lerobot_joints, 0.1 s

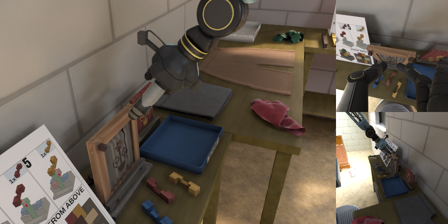R joints -17 7 -11 135 18 -2 78, 651 51 270, 63 3 -78, 0 -100 -4, 24, tips 0 -25 176, 30 122 160, 0 22 178, -30 122 159. Torso joints 497. Camera 437 589 603, 22 -82 -52, -97 -25 -1
{"j1.pos": -16.7, "j2.pos": 7.4, "j3.pos": -11.4, "j4.pos": 135.4, "j5.pos": 18.1, "j6.pos": -1.5, "j7.pos": 78.4, "grip.pos": 16, "thumb_x.pos": 0.0, "thumb_y.pos": -24.7, "thumb_z.pos": 175.6, "index_x.pos": 30.3, "index_y.pos": 121.9, "index_z.pos": 159.5, "middle_x.pos": 0.0, "middle_y.pos": 22.4, "middle_z.pos": 177.7, "ring_x.pos": -30.3, "ring_y.pos": 121.9, "ring_z.pos": 159.5, "t1.pos": 497.0}

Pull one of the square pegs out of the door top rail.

{"j1.pos": -23.1, "j2.pos": 7.9, "j3.pos": -16.3, "j4.pos": 135.8, "j5.pos": 20.7, "j6.pos": -3.3, "j7.pos": 78.0, "grip.pos": 16, "thumb_x.pos": 0.0, "thumb_y.pos": -24.6, "thumb_z.pos": 175.7, "index_x.pos": 30.3, "index_y.pos": 125.1, "index_z.pos": 156.5, "middle_x.pos": 0.0, "middle_y.pos": 22.8, "middle_z.pos": 177.9, "ring_x.pos": -30.3, "ring_y.pos": 125.1, "ring_z.pos": 156.5, "t1.pos": 497.0}
